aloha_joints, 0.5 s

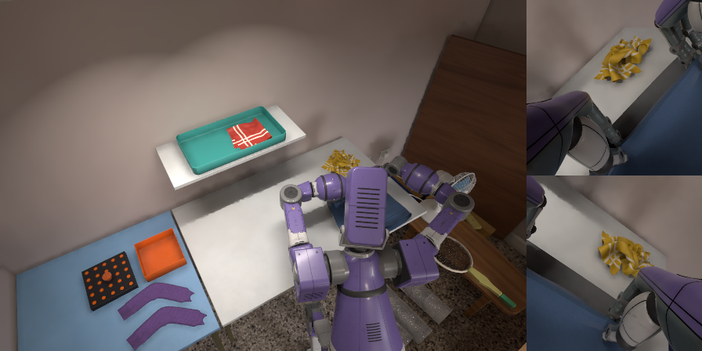R joints 142 61 -101 98 88 -60 18, 593 -258 62, -10 -3 -99, 93 36 -11, 2, tips 15 34 125, 21 52 126, 4 51 127, -13 48 122. L joints 133 6 -88 96 64 -95 94, 530 -94 62, -10 -1 -100, -99 -12 10, 1, tips 18 -35 124, 22 -52 126, 8 -50 125, -13 -47 122. Torso joints 238. Base. Camera -418 371 1329, 67 -5 -74, -11 -99 -3
[2.316, 0.110, -1.539, 1.668, 1.115, -1.656, 1.647, 0.01, 0.018, -0.035, 0.124, 0.022, -0.052, 0.126, 0.008, -0.050, 0.125, -0.013, -0.047, 0.122, 2.472, 1.063, -1.767, 1.713, 1.536, -1.052, 0.312, 0.03, 0.015, 0.034, 0.125, 0.021, 0.052, 0.126, 0.004, 0.051, 0.127, -0.013, 0.048, 0.122, 0.238, 0.000, 0.000, 0.000]

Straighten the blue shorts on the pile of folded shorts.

[2.314, 0.108, -1.539, 1.673, 1.115, -1.660, 1.652, 0.00, 0.021, -0.074, 0.104, 0.018, -0.025, 0.112, 0.005, -0.039, 0.119, -0.013, -0.048, 0.122, 2.472, 1.071, -1.767, 1.722, 1.533, -1.054, 0.314, 0.00, 0.021, 0.075, 0.104, 0.018, 0.027, 0.113, 0.005, 0.035, 0.118, -0.013, 0.047, 0.121, 0.238, 0.000, 0.000, 0.000]
